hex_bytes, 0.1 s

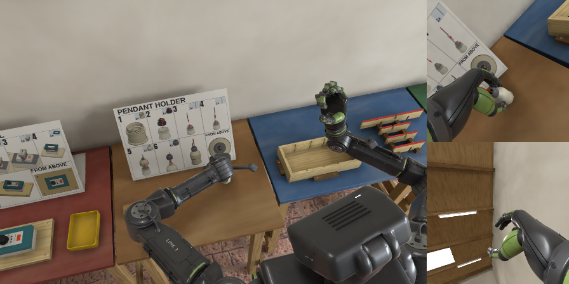R 265 648 597, -64 -61 -47, 21 -72 66, 54, tips 15 12 124, 23 81 125, 6 81 125, -10 40 66, -21 39 60. L -2 1088 663, 0 100 0, 3 0 -100, 33, tips 15 -23 124, 24 -70 125, 6 -72 125, -10 -43 56, -22 -42 51. Base. Camera 1137, -4 80 60, 100 4 0

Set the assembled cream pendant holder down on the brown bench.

800800800800800800709800800800800800800800800800800800800800800800800800800800800800CEF7FA8528198037D48128007E080D800800800800800800800800800
